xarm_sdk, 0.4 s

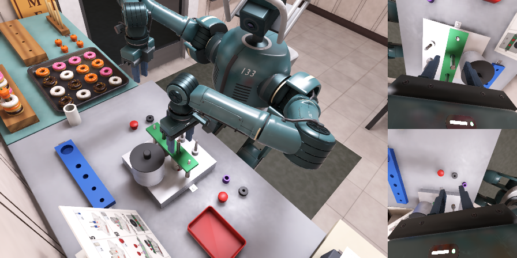R 375 -183 222, 1 0 -100, -93 -37 -1, 32. L 417 89 169, 0 1 -100, 100 4 0, 58. Base. Camera 716 426 771, -46 -45 -76, -76 64 8
right.set_servo_cartesian([375.1, -183.1, 222.0, -179.7, -0.2, -68.5])
right.set_gripper_position(244)
left.set_servo_cartesian([417.4, 88.6, 169.3, -179.8, -0.7, 92.5])
left.set_gripper_position(449)
base.move(0.0, 0.0, 0.0)

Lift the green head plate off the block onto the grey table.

right.set_servo_cartesian([375.2, -183.2, 222.4, -179.8, -0.2, -68.6])
left.set_servo_cartesian([417.7, 87.0, 166.9, -179.9, -0.5, 91.4])
base.move(-0.1, -0.1, 0.0)
